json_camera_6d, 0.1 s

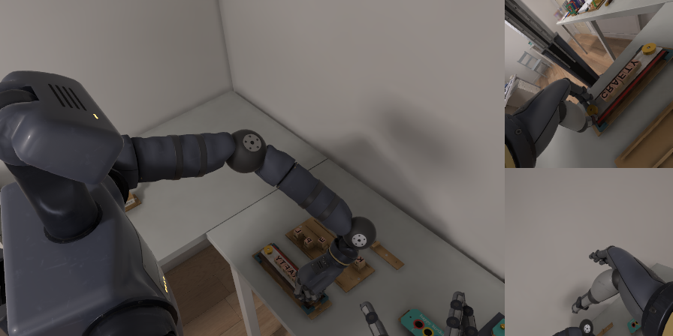R 212 184 618, 8 -70 71, 95 -16 -28, 96, tips 15 -12 123, 21 106 124, 4 106 125, -13 107 122, -28 104 102. L 145 307 1148, 6 75 65, 95 -25 19, 17, tips 14 -28 124, 24 -60 126, 6 -60 125, -10 -43 56, -22 -42 51. Camera 1878, -12 -73 -67
{"right": {"position": [0.212, 0.184, 0.618], "rotation": [-0.311, -0.691, -0.652, 0.947, -0.164, -0.277], "gripper": 0.096, "thumb": [0.015, -0.012, 0.123], "index": [0.021, 0.106, 0.124], "middle": [0.004, 0.106, 0.125], "ring": [-0.013, 0.107, 0.122], "little": [-0.028, 0.104, 0.102]}, "left": {"position": [0.145, 0.307, 1.148], "rotation": [-0.307, -0.609, 0.731, 0.950, -0.247, 0.193], "gripper": 0.017, "thumb": [0.014, -0.028, 0.124], "index": [0.024, -0.060, 0.126], "middle": [0.006, -0.060, 0.125], "ring": [-0.010, -0.043, 0.056], "little": [-0.022, -0.042, 0.051]}}

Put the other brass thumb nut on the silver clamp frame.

{"right": {"position": [0.212, 0.184, 0.618], "rotation": [-0.311, -0.692, -0.652, 0.947, -0.164, -0.278], "gripper": 0.096, "thumb": [0.015, -0.012, 0.123], "index": [0.021, 0.106, 0.124], "middle": [0.004, 0.106, 0.125], "ring": [-0.013, 0.107, 0.122], "little": [-0.028, 0.104, 0.102]}, "left": {"position": [0.146, 0.308, 1.148], "rotation": [-0.319, -0.605, 0.729, 0.945, -0.255, 0.203], "gripper": 0.002, "thumb": [0.014, -0.035, 0.123], "index": [0.023, -0.056, 0.124], "middle": [0.006, -0.057, 0.124], "ring": [-0.011, -0.043, 0.056], "little": [-0.021, -0.042, 0.052]}}
